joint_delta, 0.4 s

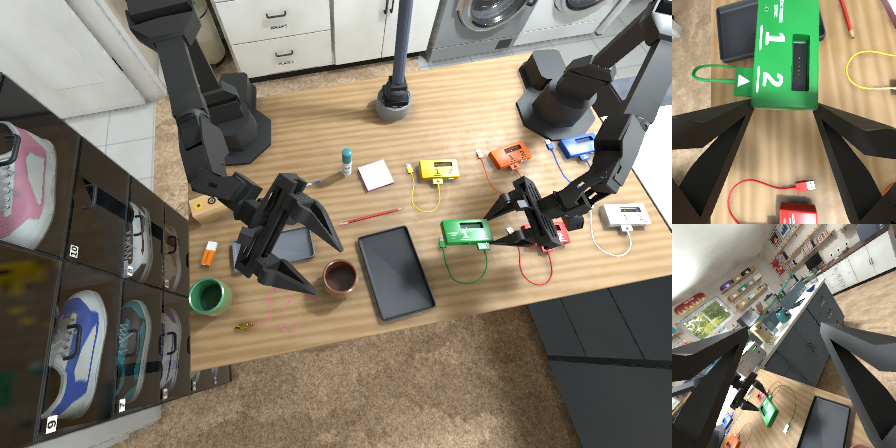R joints 15 5 96 -74 -35 -74, 563 -219 367, 66 75 1, 61 -53 -59, 66. L joints 30 18 96 39 48 93, 449 138 112, 10 -60 -80, -99 3 -15, 54. Camera 657 -199 748, -37 0 -93, 7 100 -3

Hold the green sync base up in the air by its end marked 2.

R538554441406410619500 L570497407472484463496
